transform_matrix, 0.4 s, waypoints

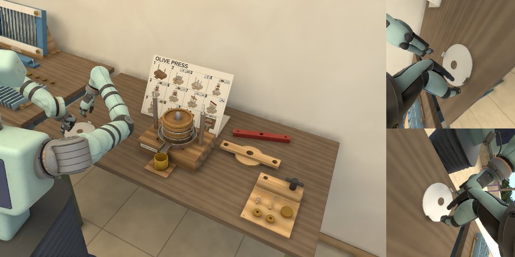R 558 -17 864, 29 25 -92, -92 35 -19, 10, tips 13 23 105, 13 55 105, 5 36 62. L 451 37 831, -10 38 -92, -96 21 19, 10, tips 13 -23 104, 13 -55 105, 6 -37 62. Base. Camera -477 -707 1720, 77 14 -62, 22 -97 5
right matrix: -0.277 -0.917 0.287 0.558 -0.901 0.351 0.255 -0.017 -0.334 -0.188 -0.924 0.864; gripper: 0.010; thumb: 0.013 0.023 0.105; index: 0.013 0.055 0.105; middle: 0.005 0.036 0.062
left matrix: -0.268 -0.958 -0.101 0.451 -0.900 0.211 0.381 0.037 -0.344 0.193 -0.919 0.831; gripper: 0.010; thumb: 0.013 -0.023 0.104; index: 0.013 -0.055 0.105; middle: 0.006 -0.037 0.062
base: 0.000 0.000 0.000

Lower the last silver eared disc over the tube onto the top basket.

right matrix: -0.271 -0.916 0.297 0.579 -0.901 0.349 0.256 -0.002 -0.338 -0.199 -0.920 0.831; thumb: 0.012 0.023 0.104; index: 0.012 0.055 0.105; middle: 0.005 0.037 0.062
left matrix: -0.268 -0.958 -0.101 0.450 -0.900 0.211 0.381 0.037 -0.344 0.193 -0.919 0.831; thumb: 0.012 -0.023 0.105
